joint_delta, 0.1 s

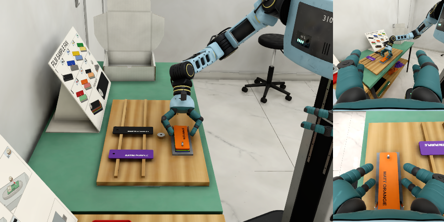R joints 21 40 -37 97 70 -56 49, 503 -116 56, 29 61 -74, 91 -42 0, 57, tips 19 -37 119, 19 36 119, -19 36 119, -19 -37 119. L joints 5 118 -46 115 26 74 130, 354 279 315, 23 -97 -7, -97 -22 -7, 112, tips 19 66 131, 19 -66 131, -19 -66 131, -19 66 131. Torso joints 802. Base. Camera 1024 788 719, -40 -78 -48, -90 44 3

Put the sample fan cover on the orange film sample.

R497506507520477502548485t500508494i500492494m500493494r500508494 B500500500
